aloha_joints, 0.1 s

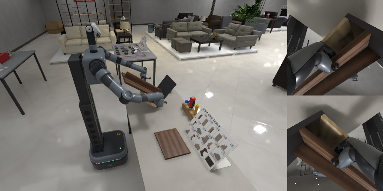R joints 35 42 -46 67 133 -75 113, 546 -84 963, 15 96 23, -53 28 -80, 13, tips 17 36 122, 25 66 125, 6 66 124, -14 64 120. L joints 36 46 -51 70 139 -72 112, 538 91 963, 18 -95 24, 53 30 79, 13, tips 17 -37 122, 25 -66 125, 6 -66 125, -14 -65 121. Torso joints 801. Base. Camera 196 -1303 1799, 18 81 -56, 98 -22 -1
[0.626, 0.806, -0.887, 1.222, 2.428, -1.251, 1.946, 0.14, 0.017, -0.037, 0.122, 0.025, -0.066, 0.125, 0.006, -0.066, 0.125, -0.014, -0.065, 0.121, 0.617, 0.736, -0.804, 1.173, 2.323, -1.311, 1.970, 0.14, 0.017, 0.036, 0.122, 0.025, 0.066, 0.125, 0.006, 0.066, 0.124, -0.014, 0.064, 0.120, 0.801, 0.000, 0.000, 0.000]

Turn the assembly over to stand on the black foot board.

[0.631, 0.813, -0.923, 1.204, 2.504, -1.302, 2.038, 0.00, 0.023, -0.078, 0.097, 0.023, -0.037, 0.113, 0.006, -0.049, 0.118, -0.013, -0.059, 0.119, 0.603, 0.741, -0.808, 1.171, 2.381, -1.348, 2.078, 0.00, 0.023, 0.077, 0.096, 0.023, 0.037, 0.112, 0.006, 0.051, 0.118, -0.013, 0.058, 0.119, 0.801, 0.000, 0.000, 0.000]
